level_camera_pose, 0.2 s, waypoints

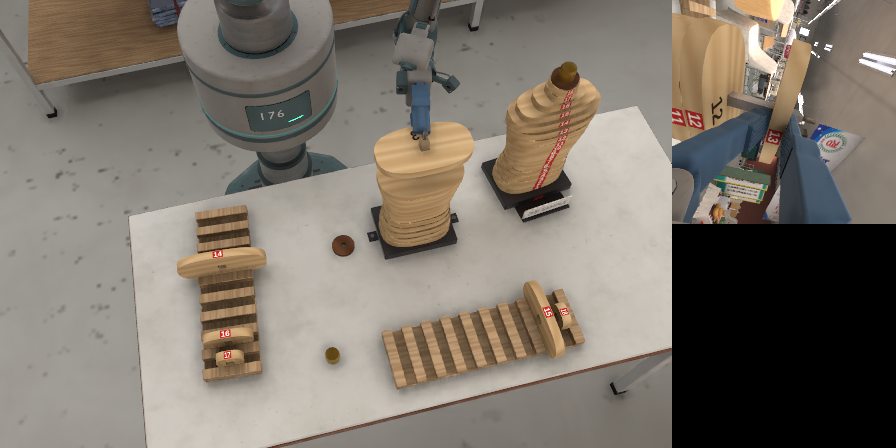R 119 963 725, -3 -1 -100, 1 -100 1, 17. Base. Camera 1283, -4 88 48, 100 5 0
R530741431497499400501400501017 B500500500

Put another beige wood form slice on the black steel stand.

R530747431497499400501400501001
